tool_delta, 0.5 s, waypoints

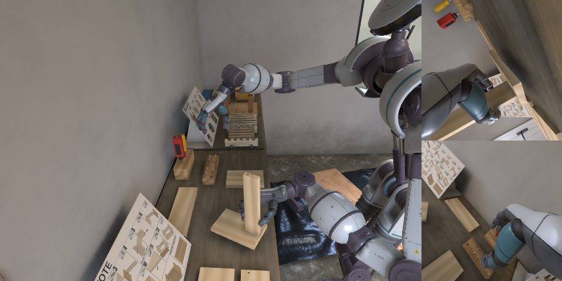R -36 578 1143, 0 100 0, -96 0 -28, 81, tips 21 7 153, 30 108 155, 6 109 155. L 85 755 731, -55 8 -83, 83 -4 -55, 48, tips 23 -23 153, 31 -91 154, 6 -91 155. Base. Camera 1704, -5 49 87, 100 9 0

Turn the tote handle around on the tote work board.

R500500500500500500501t499500500i500500500m500500500 L524498501500500499485t504458488i498528491m500514496 B500500500
